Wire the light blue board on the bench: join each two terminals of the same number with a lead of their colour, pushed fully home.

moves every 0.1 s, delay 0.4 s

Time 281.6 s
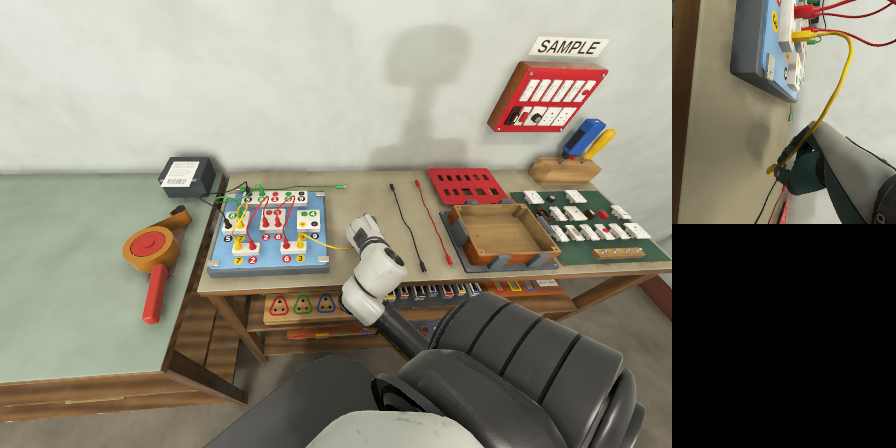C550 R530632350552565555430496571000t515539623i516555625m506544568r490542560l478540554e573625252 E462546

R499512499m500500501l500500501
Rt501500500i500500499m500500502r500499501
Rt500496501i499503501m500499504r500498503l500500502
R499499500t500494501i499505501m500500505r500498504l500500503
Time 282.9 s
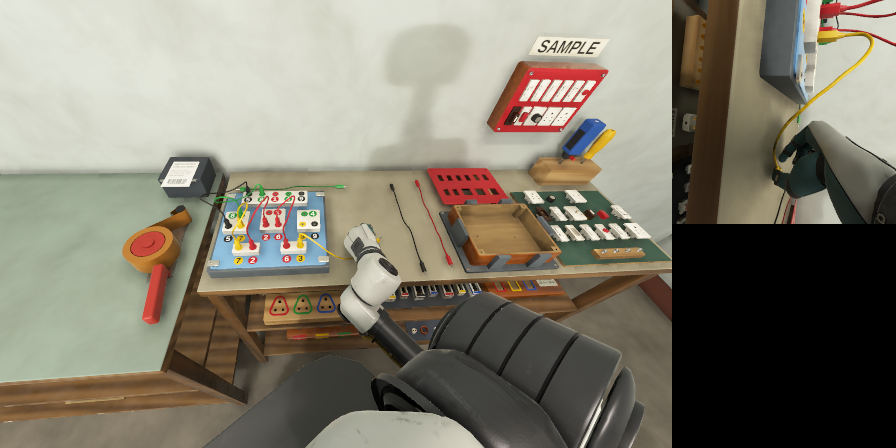C550 R530641350552565555430496571004t515533624i515561626m507543574r491540566l479539559e571626248 E462546

R499487500
R498494500
hold
hold
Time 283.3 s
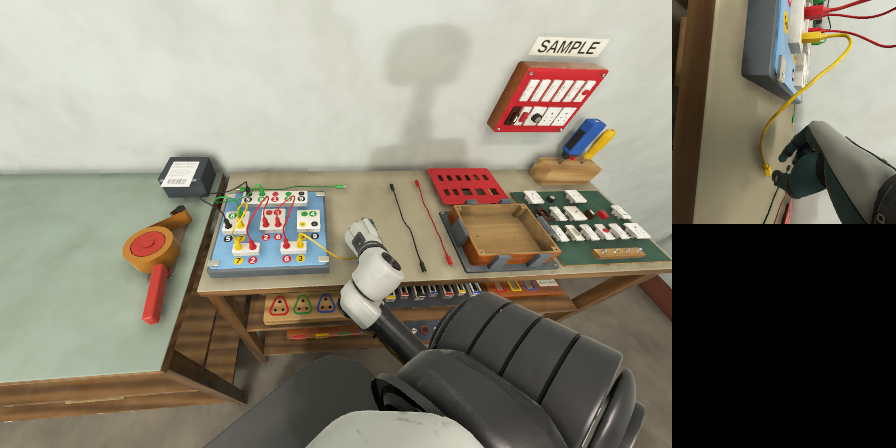C550 R530635350552565555430495571005t515532624i515561626m507543574r491540566l479539559e571626250 E462546

hold
hold
hold
R499506499504501496500
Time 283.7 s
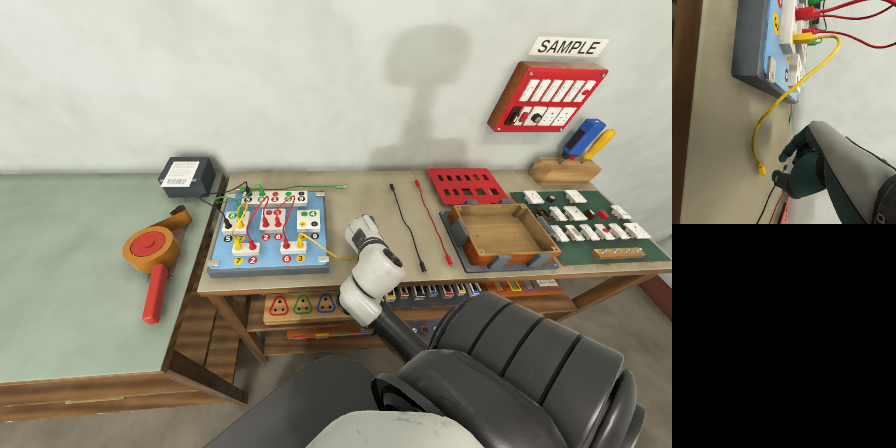C550 R530633350552565555430496571005t515532624i515561626m507543574r491540566l479539559e571626251 E462546

R499512499508502492500
R499516498509502489500
R499515498509501490500t500501500i500499500
R499514498506500494500t500505499i501494499m500500499r499500499l500500499
R499512499t500501500i500499500m499500500r499500500l500500501
R499507500t500504499i500496499m500500499r500500499l500500499
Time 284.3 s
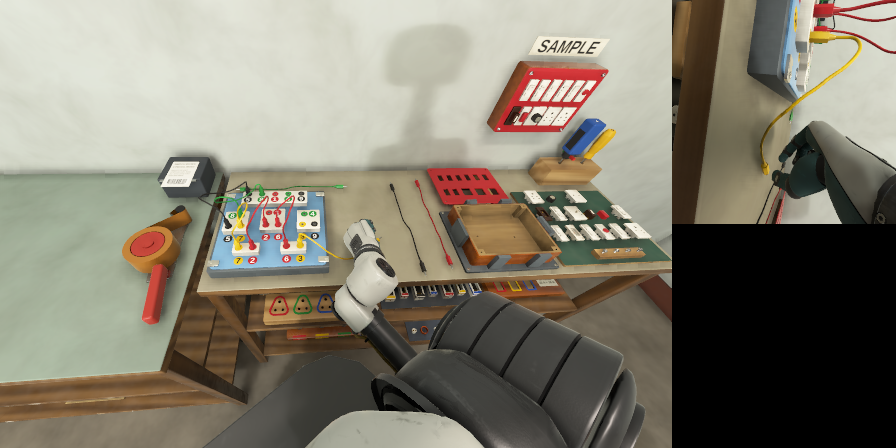C550 R530636350558557558431495572005t515532624i515561626m507543574r491540566l479539559e566628246 E462546

R499503500t500500501i500501500m500500501r500500501l500500501
R499501500
hold
Rt501499500
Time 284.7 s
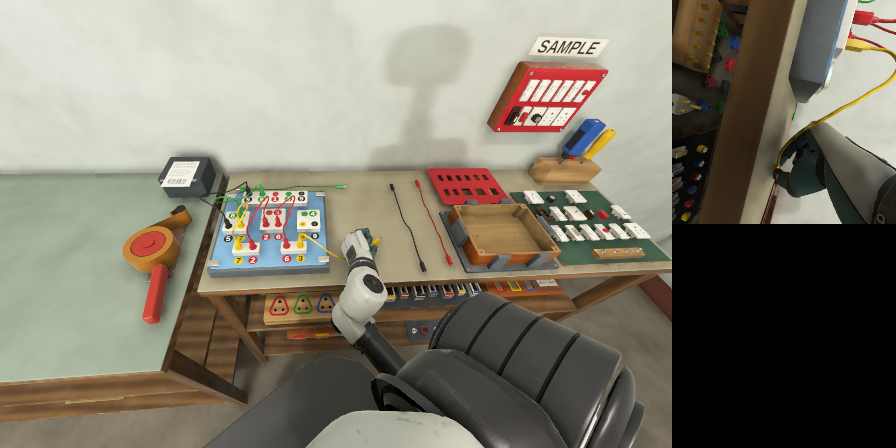C550 R530642350562548562431496572001t515535624i516558625m506543574r490540566l479539559e563628240 E462546

Rt502498500i500501501
Rt502501500
Rt501505499i500498499m500500499r500500499l500500499
Rt501506498i500496498m500500497r500500497l501500497
R502500502
R503500503t501504499m500500497r500500497l501500497
R503500503m500500497r500500497
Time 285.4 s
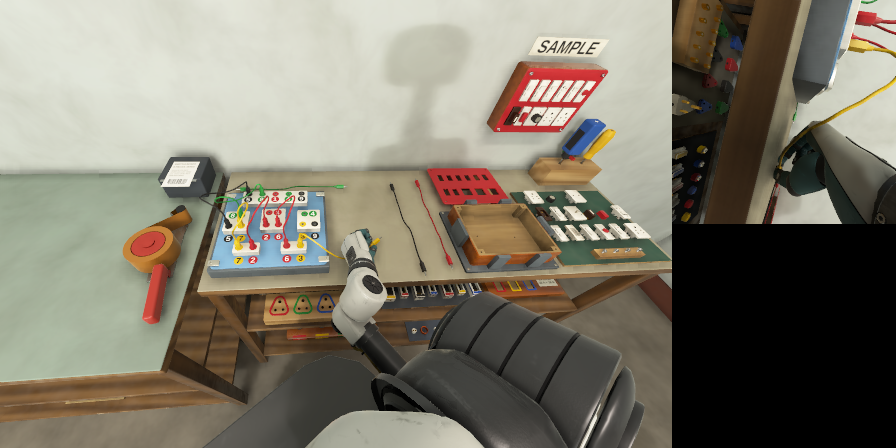C550 R530642350562548562431495572000t514536624i516558626m506543574r490540566l479539560e563628241 E462546

Rm500500497r500500497l500500498
R500500500499500500500m500500497r500501498l500501498
R500499500497500502500m500500497r500501498
R500495501493501507500
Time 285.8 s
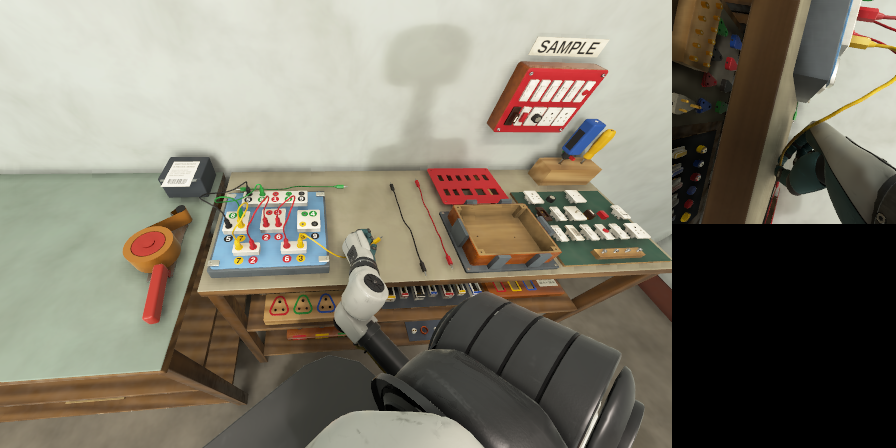C550 R531642351562548562431495572000t514539623i516556624m506544571r490540563l479539557e565627242 E462546

R500491501490501511500
R500485501491500510500t501502500i500498500
R500483500493499506500m500500501r500501500
R499487499
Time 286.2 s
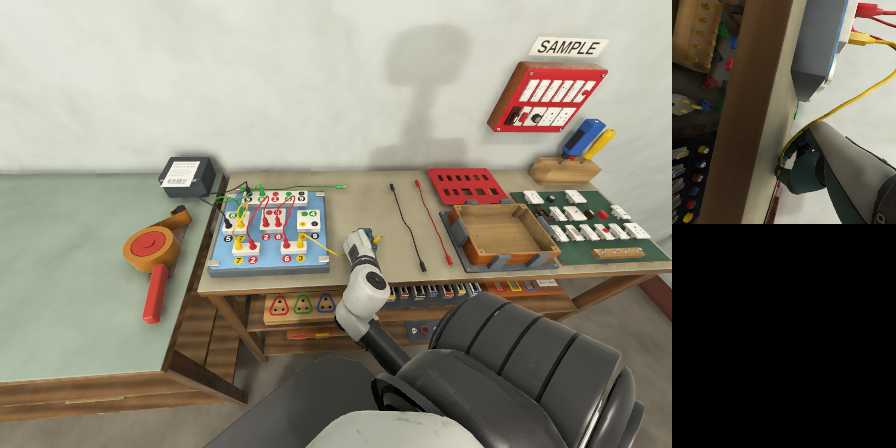C550 R531642351561551561431496572000t514540623i516557624m507544567r490541560l479540554e566627243 E462546

R498494499499500501500
Rt501503499i501497499
hold
R499497500
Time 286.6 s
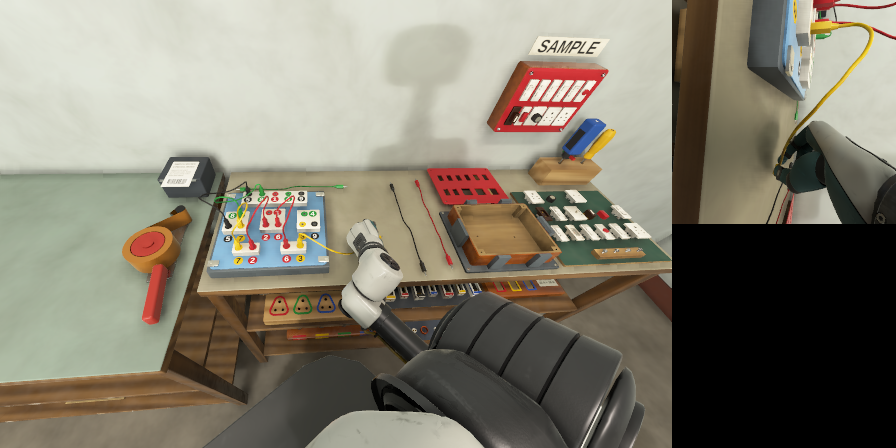C550 R531637351553565554431496573000t515540624i516557625m507544567r490541560l479540554e572625251 E462546

R495489500500500498500t500503499i500497499
R491479501499499496500
R486470502497498492500
R483465502494497489500
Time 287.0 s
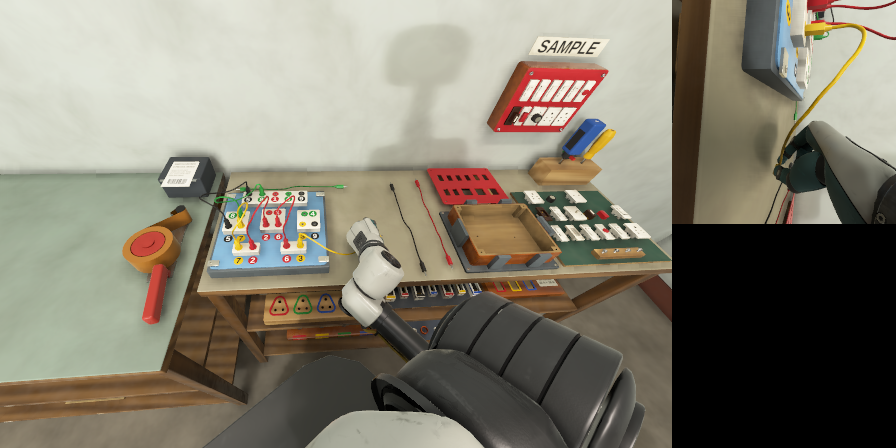C550 R531637351553566553432496573000t515540624i517557625m507544568r490542560l479540554e573625252 E462546

R479461502491495489500
R475459504488493491500
R470463508485489498500
R466470511484486505500
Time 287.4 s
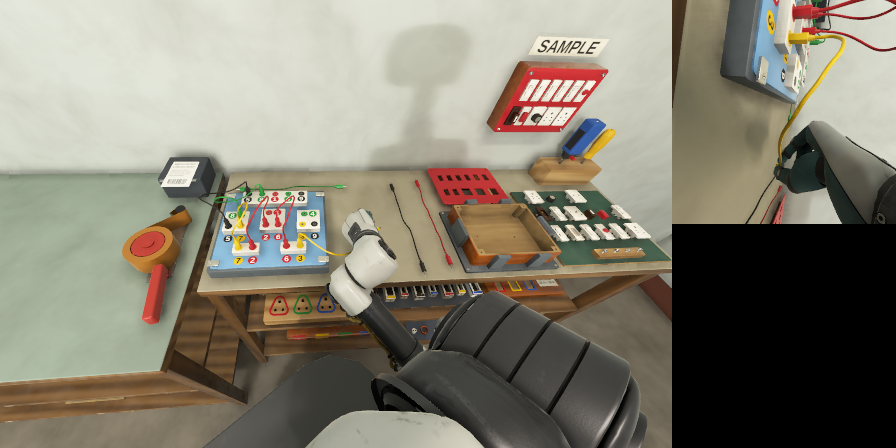C550 R527628352557563553430504572000t515540624i516557625m507544568r490542560l479540554e563629254 E462546

R470481512487485510500
R474490510488486512500t501504499
R478495505487488512500i501496499m500500499
R479495502485490511500t501505499i501495499r500500499l500500499
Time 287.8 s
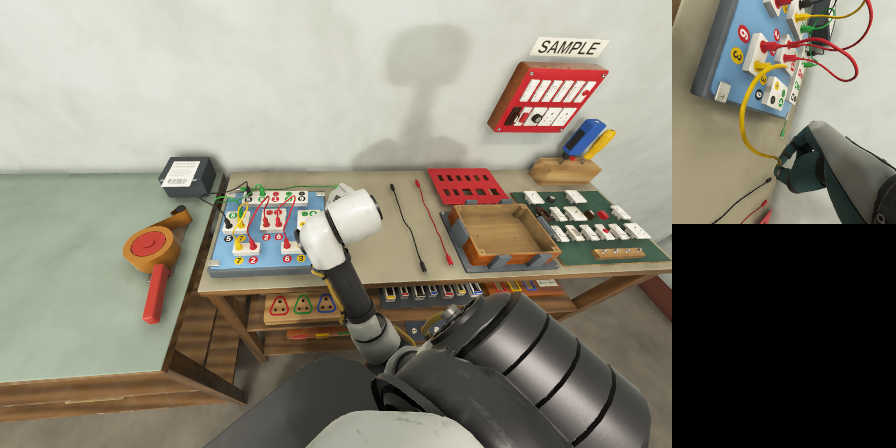C550 R517613354555568549422521559000t515540624i516557625m507544568r490542560l479540554e536633272 E462546

R480494501482492510500m500500498
R482494500480494509500
R484494499477496509500t500506498i500495498r499501499l500501499
R485496499475498510500i500494498
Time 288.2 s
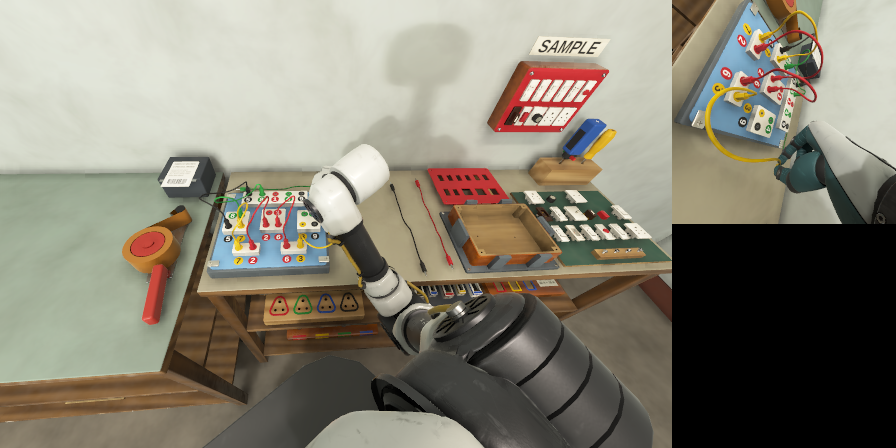C550 R505609358535583543410517539000t515540624i516557625m507544567r490542560l479540554e542626293 E462546

R485499501474501512500
R485503504473504513500
R486506505474506515500
R487508506475507515500
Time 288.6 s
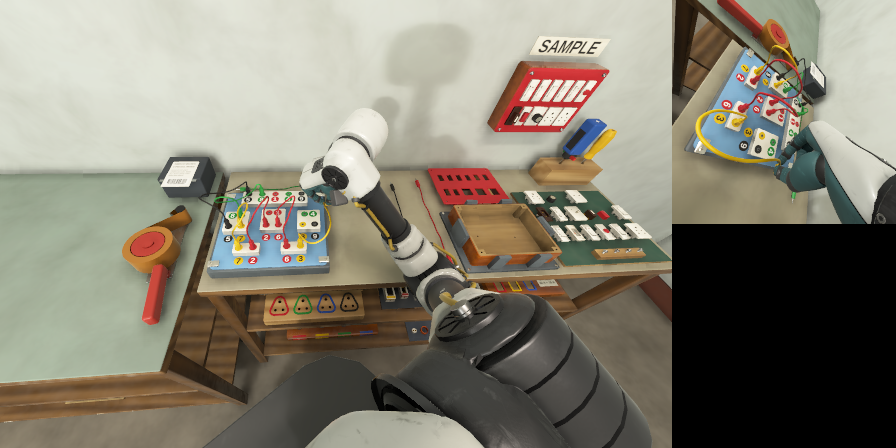C550 R498608357522596519405516526000t515540624i516556625m507544566r490542559l478541553e555613308 E462546

R488510506476508515500
R487513505477508515500t501505499i501496499
R487515503484506510500t501504499i501497499m500500501r500499501l501499501
R487514502492504505500
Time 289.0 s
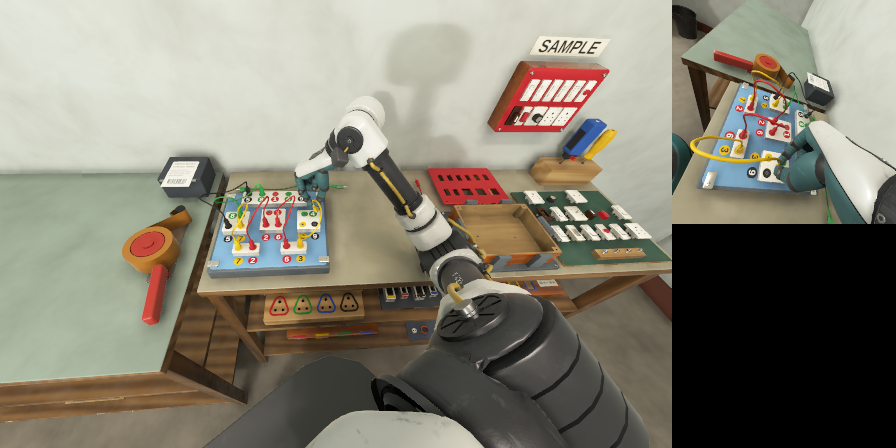C550 R492609358503598481404508526000t515540624i516556625m507544566r490542558l478541553e561604315 E462546

R491508501i500496499m500500502
Rr500500501l500500501
R500499499
hold
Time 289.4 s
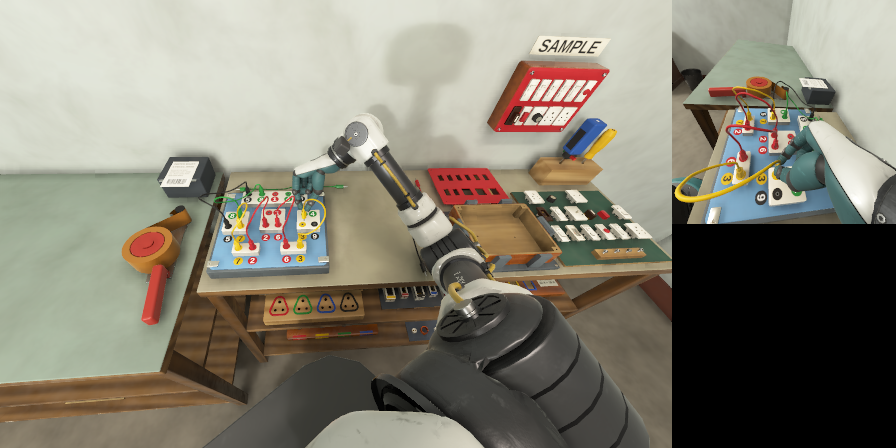C550 R485615359485588456406501534000t515540624i516557625m507544566r490542559l478541553e562603315 E462546

hold
hold
hold
hold
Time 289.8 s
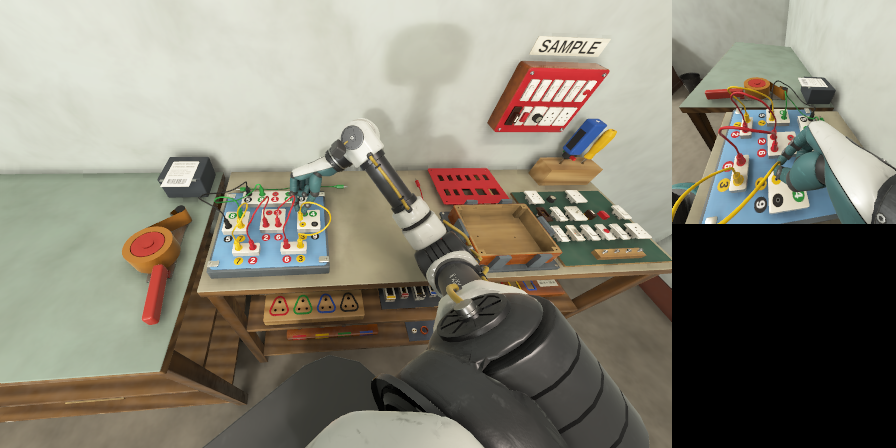C550 R484617359484588455406500535000t515540624i516556625m507544568r490541560l478540554e559605315 E462546

R500497498
R501497498
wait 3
R500500498503500499500
R501501497505500498500
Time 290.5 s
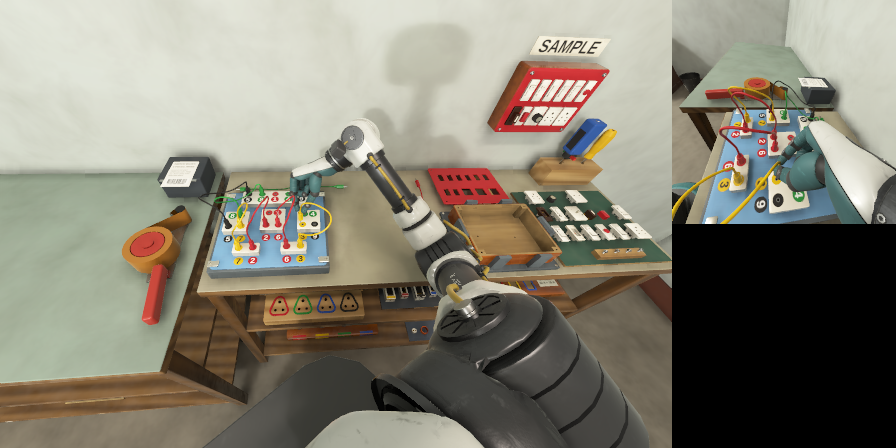C550 R484617359484588455406500535000t515540624i516556625m507544568r490541560l478540554e560605315 E462546

R501502497504500498500
R500502499
R499504499
R499504499
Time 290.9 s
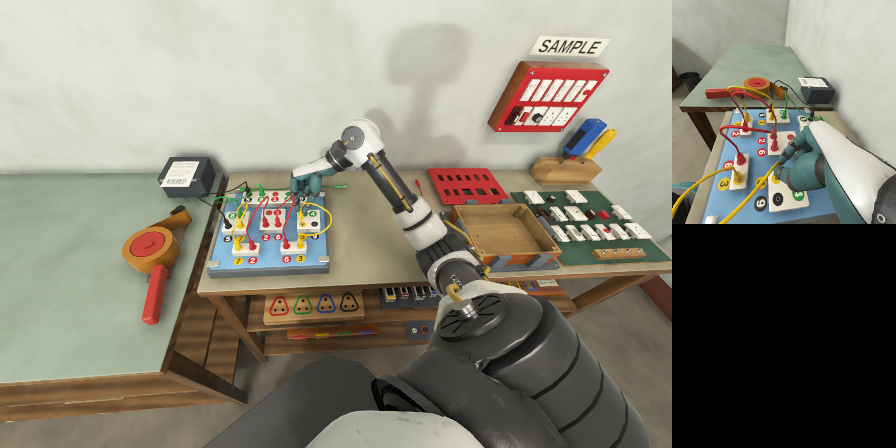C550 R484617359484588456406500535000t515540624i516556625m507544568r490541560l478540554e560605314 E462546

hold
hold
R500499498
hold
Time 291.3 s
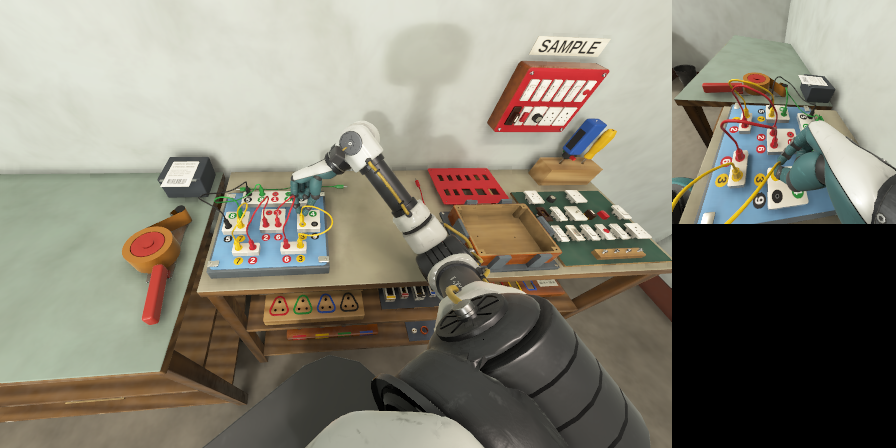C550 R485619359486590459406501535000t515540624i516556625m507544568r490541560l478540554e560606313 E462546

R500500499
R500504499
R500508499
R500508499
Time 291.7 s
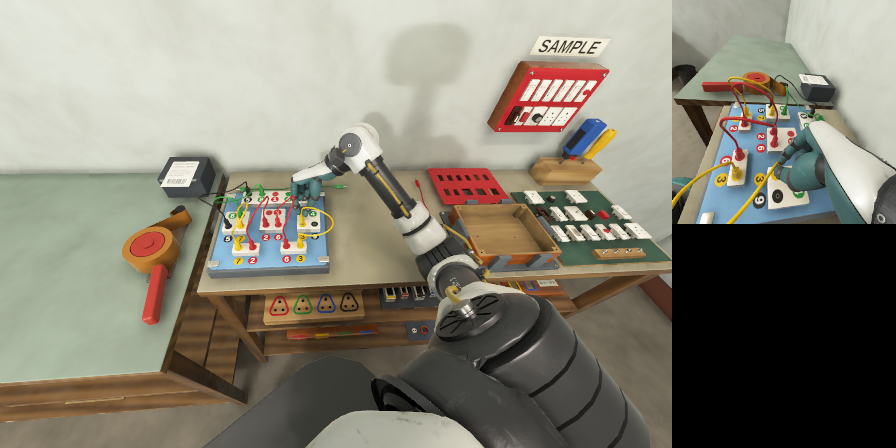C550 R485620359486590459406501535000t515540624i516556625m507544568r490541560l478540554e560607313 E462546

R500507498
R500506498t500505499i501495499
R500506499t500506498i501495498
R501508500i501494498m500500499r500500499l501500499
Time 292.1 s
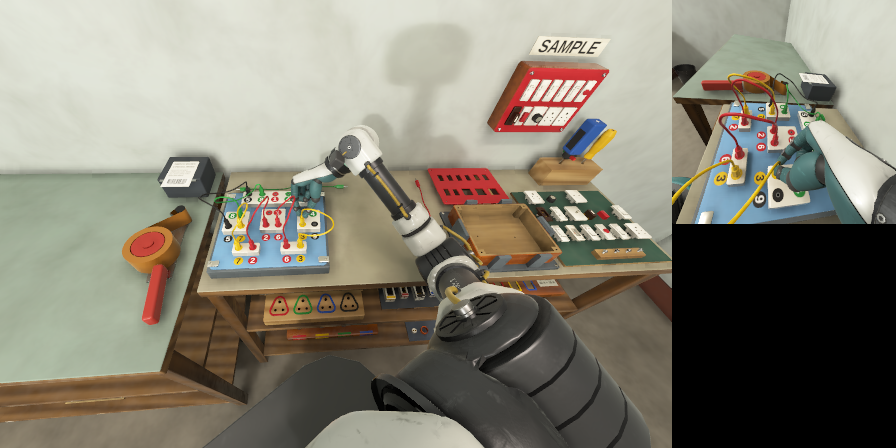C550 R485621359485590459406501535000t515540624i516556625m507544568r490541560l478540554e560607313 E462546

R501510500t499507498m500500498r500501498
R500509499l500501498
R500508498m500500498r500501498
R500509498
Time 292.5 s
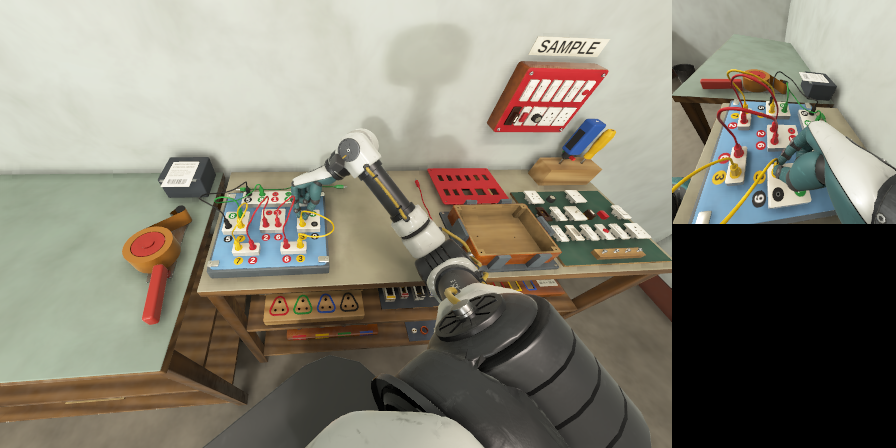C550 R484623360485590460406500535000t517540624i516555625m507544568r490541560l478540554e559608313 E462546

hold
hold
R500505498
R500502498
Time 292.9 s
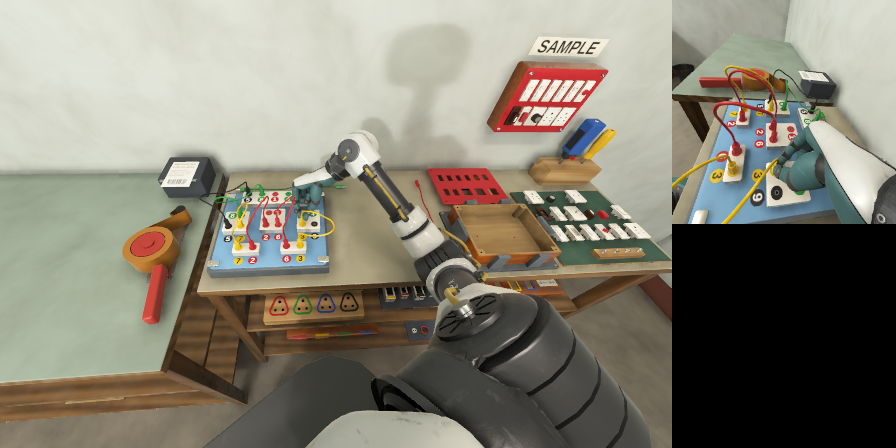C550 R485624361485590460406500535000t517540624i516555625m507544566r490542558l478541553e559608313 E462546

R500500498
R500498498
R500497498
Ri501494498
Rt500503499i501497499m500500502r500499502l501499501
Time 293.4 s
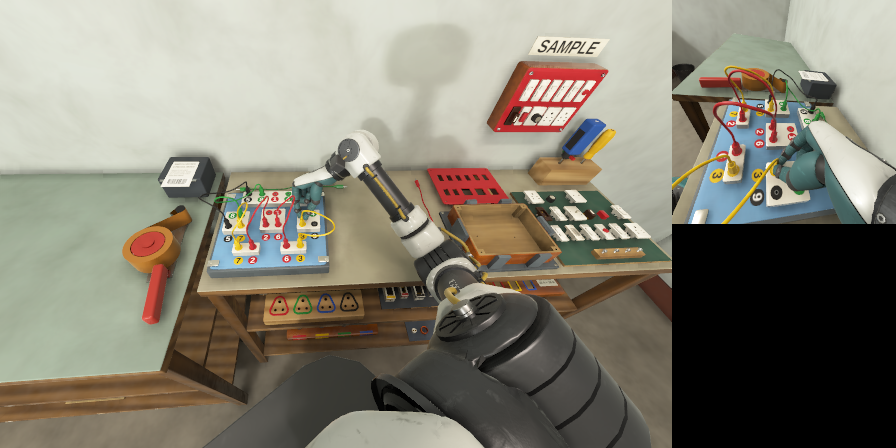C550 R485624360485590459406500535000t517540624i516555625m507544565r490543558l478541552e559608313 E462546

Rt500496500i500502500m500498504r500498504l501497503
Rt500491500i499506500m500499507r500498507l501497505
Rt500491500m499501505l500499506
Ri499505500m499501504r500500504l500501503
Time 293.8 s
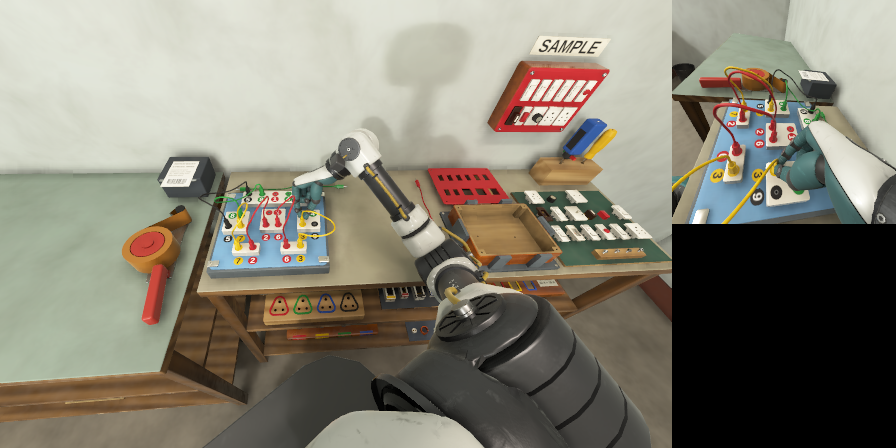C550 R485623360485590459406501535000t515542624i516555625m507544565r490543558l478541552e560608312 E462546

R500496500i499502500l500500501
R501489503m500500502r500500501l501500501
R503480506
R508471509500501498500
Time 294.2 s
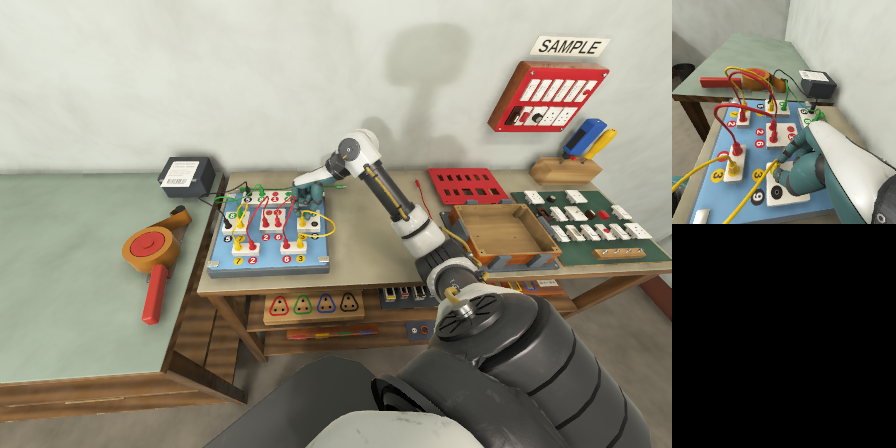C550 R485623360486590459406501535002t515535624i516560625m507543572r490540564l479538558e560608312 E462546

R514465511501502496500
R523461513502504492500
R532460514503506488500
R542466516503508485500
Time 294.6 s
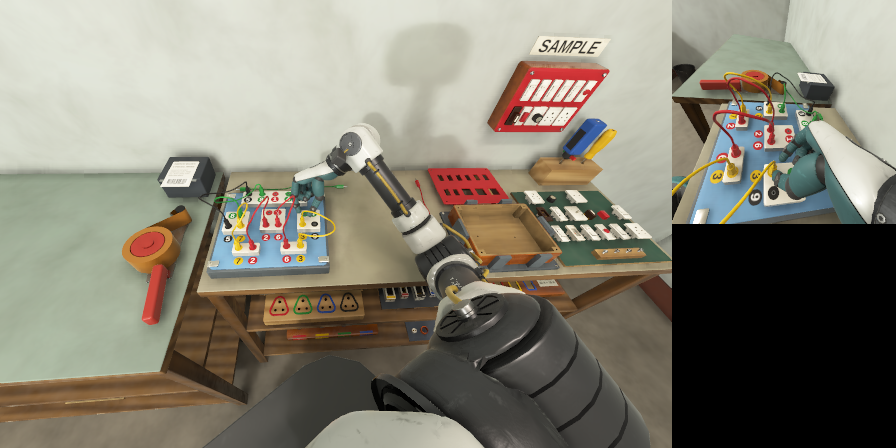C550 R486620361486590459406501535005t515532624i515562625m506544574r490540566l479539559e560606314 E462546

R549474518504510483500
R554484520504511482500
R555492521504512482500
R556497522505513483500
